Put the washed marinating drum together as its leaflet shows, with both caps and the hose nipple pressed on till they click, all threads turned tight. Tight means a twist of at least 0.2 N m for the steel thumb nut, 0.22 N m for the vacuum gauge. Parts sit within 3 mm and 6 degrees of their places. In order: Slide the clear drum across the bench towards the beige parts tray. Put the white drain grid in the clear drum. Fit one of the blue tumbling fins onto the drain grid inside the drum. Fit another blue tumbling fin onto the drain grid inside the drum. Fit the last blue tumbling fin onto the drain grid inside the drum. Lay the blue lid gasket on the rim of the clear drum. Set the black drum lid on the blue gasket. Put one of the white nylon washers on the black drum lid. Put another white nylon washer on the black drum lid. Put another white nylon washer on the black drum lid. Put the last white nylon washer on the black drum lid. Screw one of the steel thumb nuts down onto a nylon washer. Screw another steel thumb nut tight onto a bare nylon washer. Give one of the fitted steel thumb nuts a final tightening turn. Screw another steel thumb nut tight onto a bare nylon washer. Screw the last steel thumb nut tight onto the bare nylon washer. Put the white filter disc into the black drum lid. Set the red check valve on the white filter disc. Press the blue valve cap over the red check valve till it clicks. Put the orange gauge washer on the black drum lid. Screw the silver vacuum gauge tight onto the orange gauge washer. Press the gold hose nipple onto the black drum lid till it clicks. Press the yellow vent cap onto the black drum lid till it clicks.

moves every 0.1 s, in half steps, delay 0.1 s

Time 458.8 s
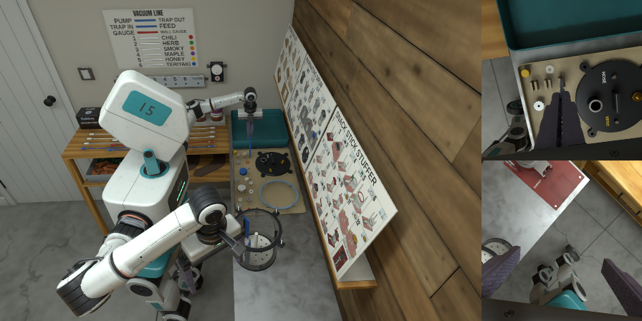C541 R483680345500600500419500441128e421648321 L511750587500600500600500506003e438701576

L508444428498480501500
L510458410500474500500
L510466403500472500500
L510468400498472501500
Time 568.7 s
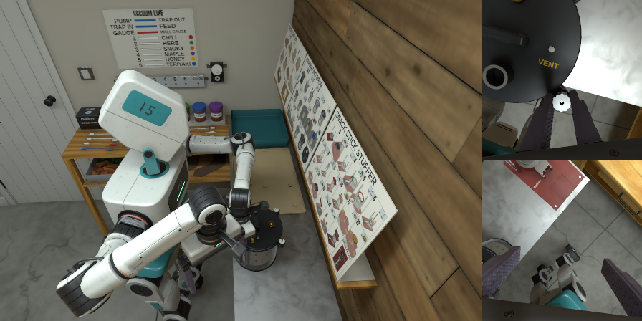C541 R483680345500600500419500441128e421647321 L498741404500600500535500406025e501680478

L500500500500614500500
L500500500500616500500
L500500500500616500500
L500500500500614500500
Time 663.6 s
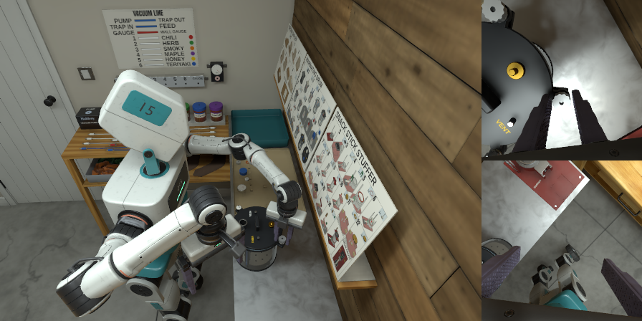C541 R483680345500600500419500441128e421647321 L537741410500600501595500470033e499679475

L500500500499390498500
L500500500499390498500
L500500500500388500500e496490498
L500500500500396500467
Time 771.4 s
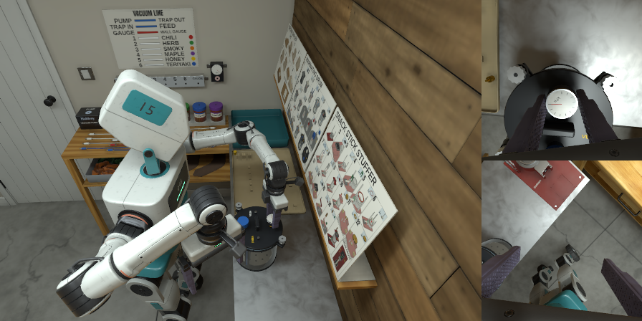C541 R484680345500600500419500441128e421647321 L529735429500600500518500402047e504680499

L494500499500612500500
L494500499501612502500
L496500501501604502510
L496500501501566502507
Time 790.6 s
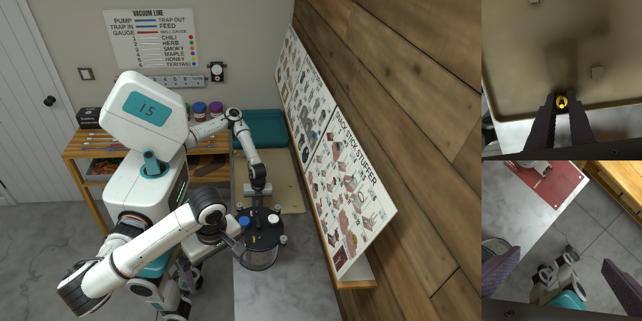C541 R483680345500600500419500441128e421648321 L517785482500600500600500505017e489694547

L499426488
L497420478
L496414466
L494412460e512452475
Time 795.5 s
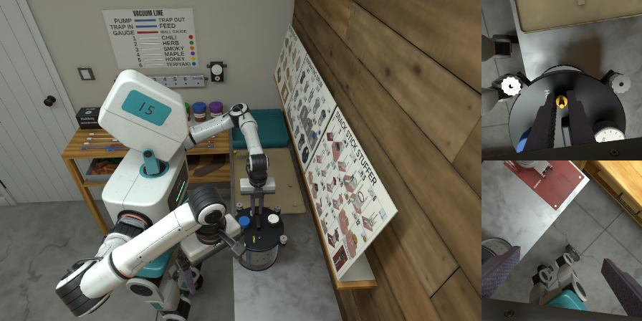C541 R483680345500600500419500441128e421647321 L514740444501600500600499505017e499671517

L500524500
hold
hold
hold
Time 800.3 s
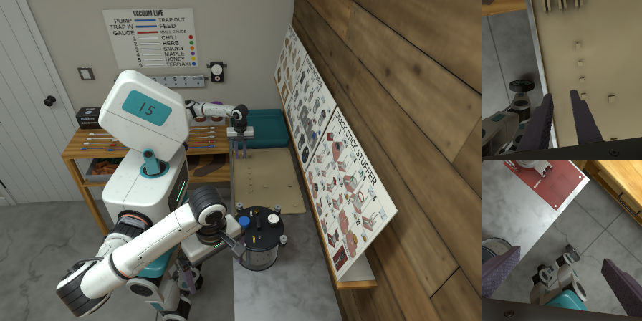C541 R483680345500600500419500441128e421647321 L497752545500600499600500505027e433700577

L483548598
L483546598
L485548596e465512495
L485548596e472514495
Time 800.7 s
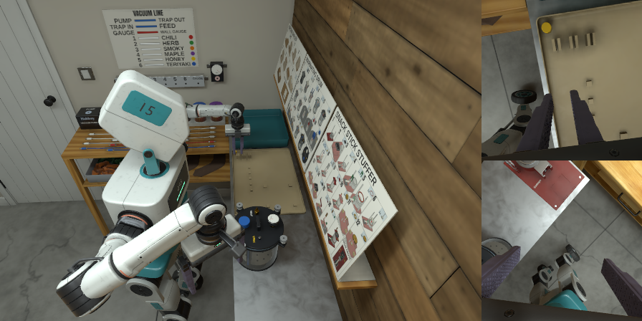C541 R483680345500600500419500441128e421648321 L493762567500600499600500505027e421704577

L485546594e480508497
L487542585e489502498
L489536574e494500499
L493528556e500500500
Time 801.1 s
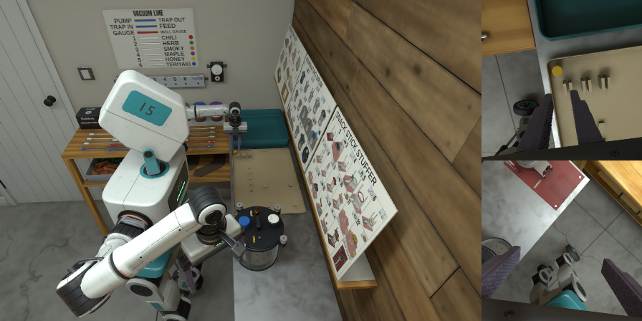C541 R483680345500600500419500441128e421648321 L490772587500600499600500505027e416706576

L495518538e503500500
L498508518e503500500
Le500502500
hold
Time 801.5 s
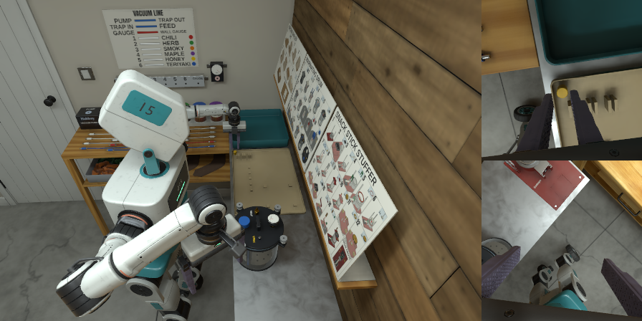C541 R483680345500600500419500441128e421647321 L489776594500600500600500505027e416706576

hold
L500500500
hold
L500510500
L500530500
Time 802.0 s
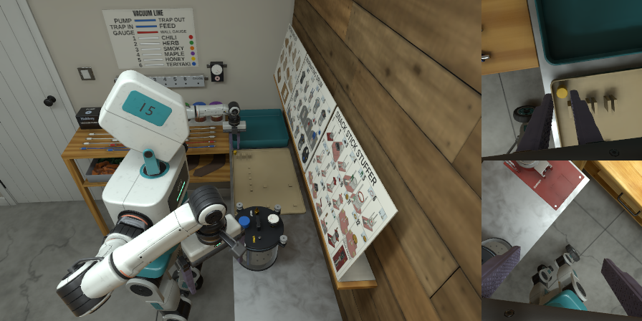C541 R483680345500600500419500441128e421648321 L489776594500600500600500505027e416706576

L500538500
L500532500
L500518500
L500508500
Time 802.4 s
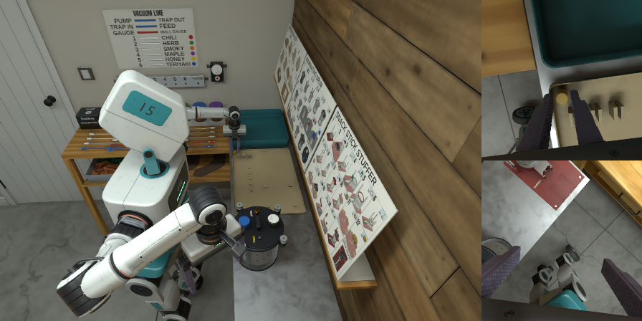C541 R483680345500600500419500441128e421648321 L489783594500600500600500505027e417705576

hold
hold
L501498502500500500473
hold
L500500500
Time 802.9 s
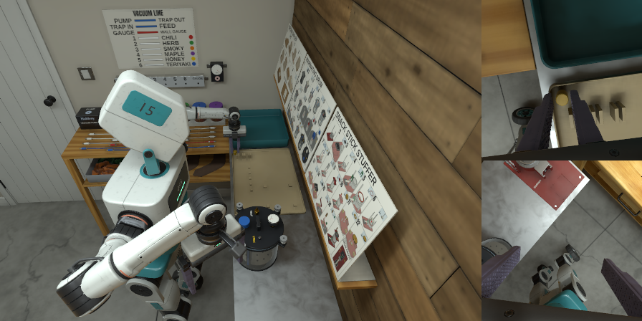C541 R483680345500600500419500441128e421648321 L489784594500600500600500505027e417705576

hold
hold
hold
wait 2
L500470497
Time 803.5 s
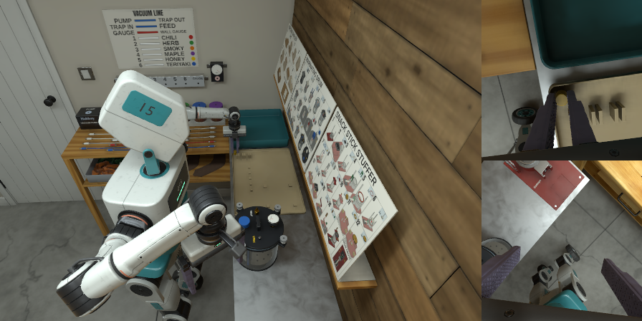C541 R483680345500600500419500441128e421648321 L489784594500600500600500505018e417705576

L501440487e494502499
L506432459e496508498
L512438430
L514448412
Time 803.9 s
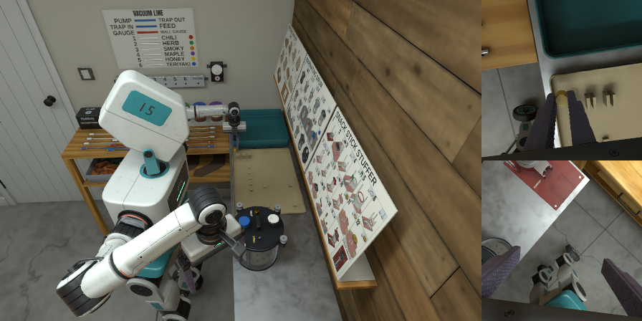C541 R483680345500600500419500441128e421647321 L490773590501600500600499505018e415706576

L514456402
L515460399e522496504
L515460399e532496504
L516458398e542490504
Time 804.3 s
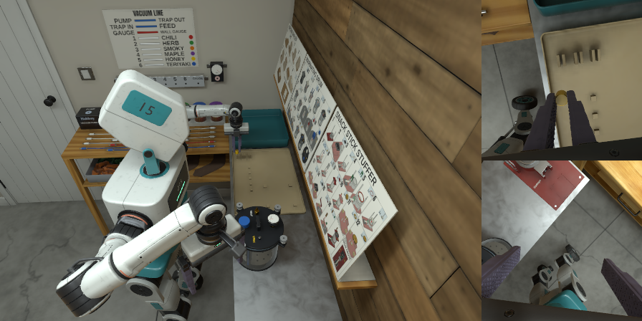C541 R483680345500600500419500441128e421647321 L493763569500600501600500505018e418705576

L516458398
L515460396
L515460396
L516458398
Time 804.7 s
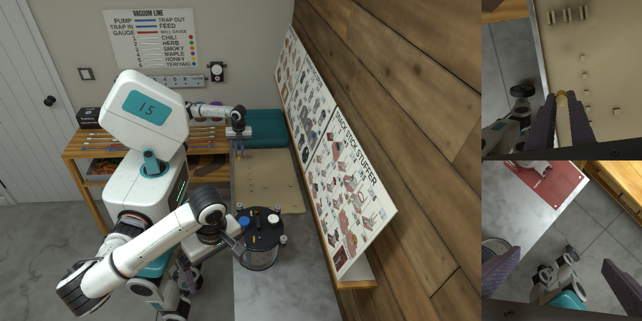C541 R483680345500600500419500441128e421647321 L496753547500600501600500505018e429701577

L516458398
L516460398
L516460398
L516458398e586450466
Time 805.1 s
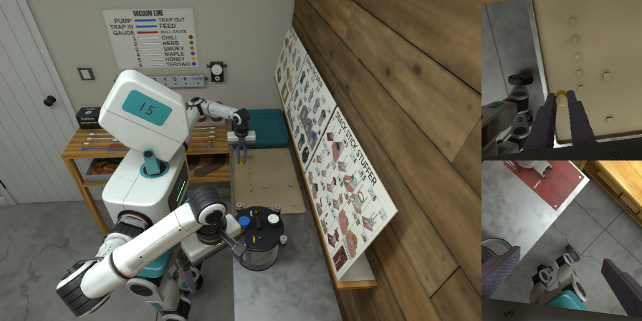C541 R483680345500600500419500441128e421647321 L500744524500600501600500505018e447693575

L515458399
L516458398
L516460398
L516462398
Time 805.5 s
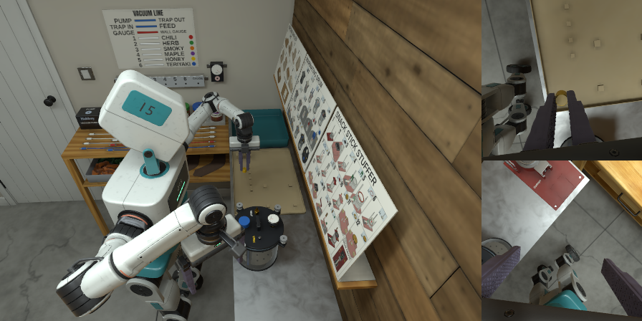C541 R483680345500600500419500441128e421647321 L503735502500600501600500505018e467682565

L515464396e567450426
L515468396e560452421
L515470396e555458415
L517474395e550464411
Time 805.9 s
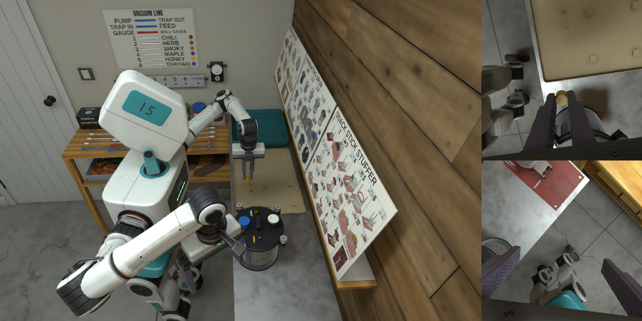C541 R483680345500600500419500441128e421647321 L506727479500600501600500505018e482671548

L517480392e544470406
L517486392e539476402
L517490392e533484401
L517494392e526488398
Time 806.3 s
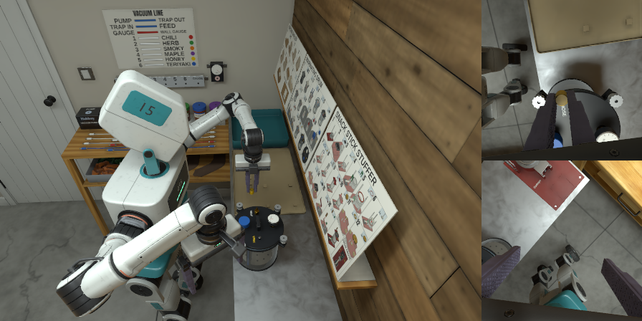C541 R483680345500600500419500441128e421647321 L510722455499600501600501505018e493664527

L517498392e518492397
L519500391e511496394
L518504394e505502396
L516514408
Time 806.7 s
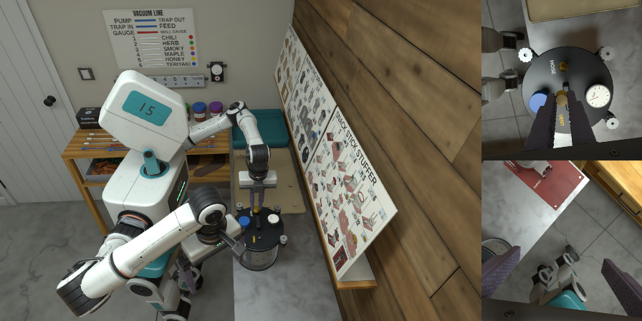C541 R483680345500600500419500441128e421648321 L514721431499600501600501505018e497662503

L513526428
L508534460
L506534488
L504520502
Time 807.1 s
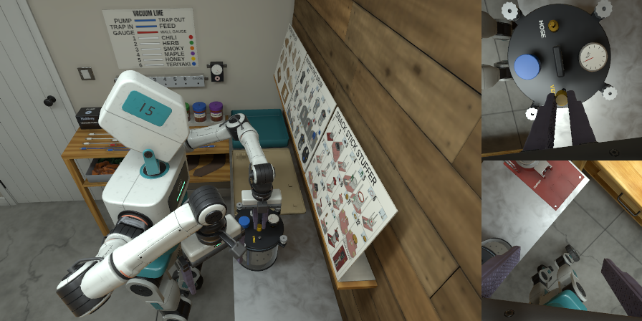C541 R483680345500600500419500441128e421648321 L516726415500600501600500505018e498665487

hold
hold
hold
L499514496
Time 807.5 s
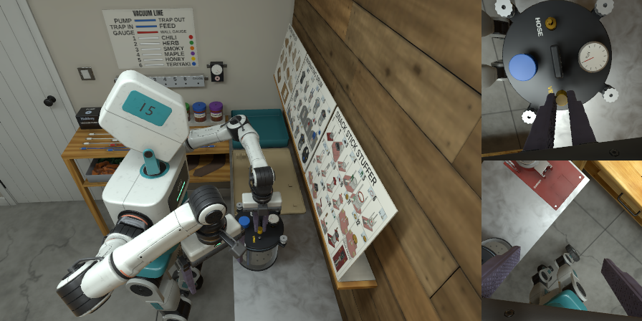C541 R483680345500600500419500441128e421648321 L516729415500600500600500505018e498666488

L499526488
L500526490
L501518494
L500510500
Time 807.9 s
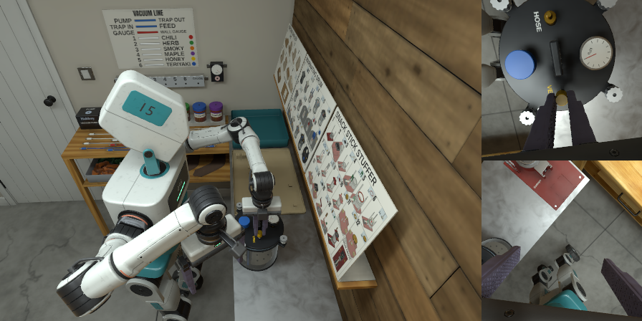C541 R483680345500600500419500441128e421648321 L516733413500600500600500505018e499668486

hold
hold
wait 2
L500500500
L500502497
